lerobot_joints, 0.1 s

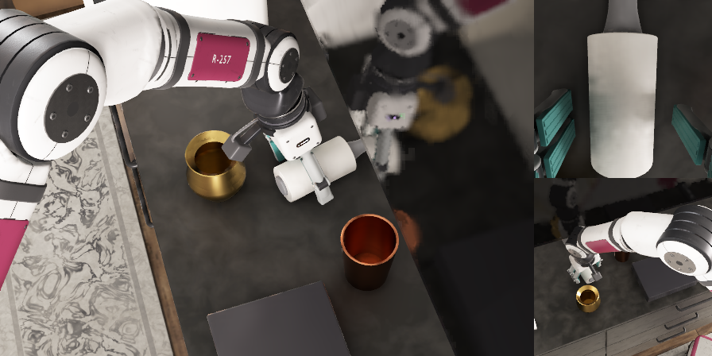R joints 1 50 -8 88 -6 37 31, 932 -109 34, 9 -17 -98, -54 -83 10, 83. Torso joints 309. Camera 378 -400 1052, 44 28 -86, 47 -88 -5
{"j1.pos": 1.3, "j2.pos": 49.8, "j3.pos": -7.9, "j4.pos": 87.5, "j5.pos": -5.7, "j6.pos": 36.8, "j7.pos": 30.9, "grip.pos": 69, "t1.pos": 309.4}

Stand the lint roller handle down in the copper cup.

{"j1.pos": 1.4, "j2.pos": 50.3, "j3.pos": -8.0, "j4.pos": 87.5, "j5.pos": -5.7, "j6.pos": 36.2, "j7.pos": 30.8, "grip.pos": 69, "t1.pos": 309.4}
